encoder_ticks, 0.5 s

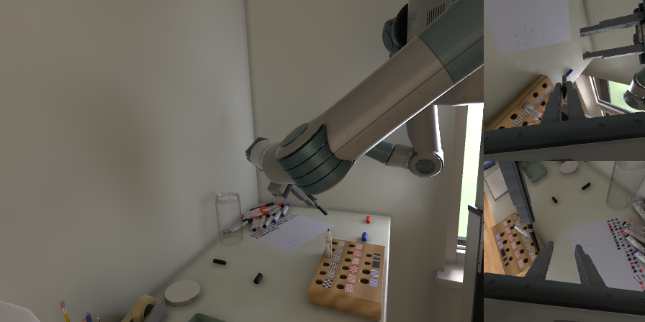R joints -18 8 29 128 55 -98 -32, 362 -292 185, 37 52 -77, 48 -82 -32, 46. L joints 53 6 -86 83 96 -71 23, 374 -172 195, -56 -42 -71, -47 -55 69, 11. Torso joints 921. Base. Camera 476 742 530, 12 -97 -21, -99 -11 -8
1839,2136,2376,3506,2671,928,1686,46,2648,2121,1074,2991,3143,1243,2311,11,921,0,0,2048

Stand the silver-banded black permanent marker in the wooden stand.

1967,2053,2525,3420,2407,912,2160,46,2708,2119,929,3242,2904,1209,2435,7,921,0,0,2048
